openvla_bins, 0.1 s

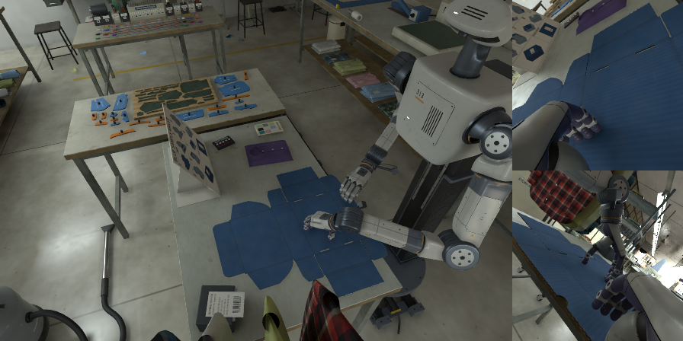R 409 121 1278, -31 88 36, -60 12 -79, 45, tips 15 17 124, 21 77 125, 4 77 125, -12 77 122, -28 79 109. L 252 237 1165, 3 70 71, 68 51 -53, 69, tips 15 -5 124, 21 -89 126, 4 -88 125, -12 -91 122, -28 -91 108. Base. Camera 1799, -4 -70 -71

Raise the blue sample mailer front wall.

123 122 120 131 132 129 96 128 133 127 128 126 128 128 128 128 128 128 128 128 128 128 128 128 128 128 128 128 188 128 128 128 128 128 128 128 128 128 128 128 128 127 128 128 128 128 128
